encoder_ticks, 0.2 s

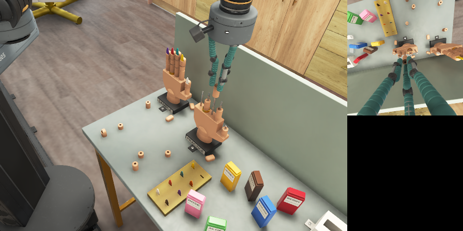R joints 10 -17 55 52 -25 87 -95, 699 31 257, 0 0 -100, -97 22 0, 16. Torso joints 876. Base. Camera 625 -529 682, -5 70 -71, 99 11 4
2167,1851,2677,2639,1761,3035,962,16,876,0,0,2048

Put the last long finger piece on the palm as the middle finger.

2170,1846,2680,2647,1768,3020,968,11,876,0,0,2048
